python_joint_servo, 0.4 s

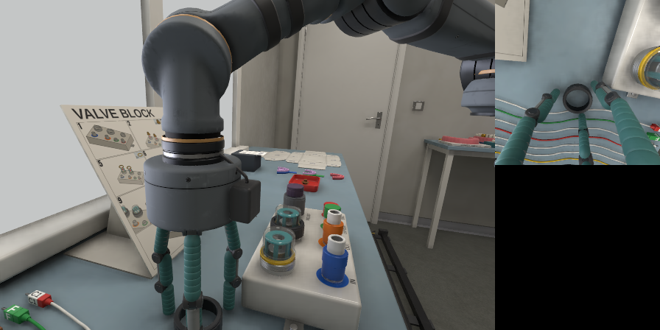R joints -10 -25 71 52 -18 67 -127, 620 312 17, -1 0 -100, -59 -81 1, 75. Torso joints 773. Camera 496 542 269, 27 -94 -22, -96 -28 3
arm.servo_j([-0.182, -0.428, 1.239, 0.911, -0.318, 1.173, -2.222])
arm.gripper.move(0.075)
torso.move(0.773)

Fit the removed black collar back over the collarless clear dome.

arm.servo_j([-0.181, -0.429, 1.241, 0.912, -0.317, 1.170, -2.221])
arm.gripper.move(0.048)
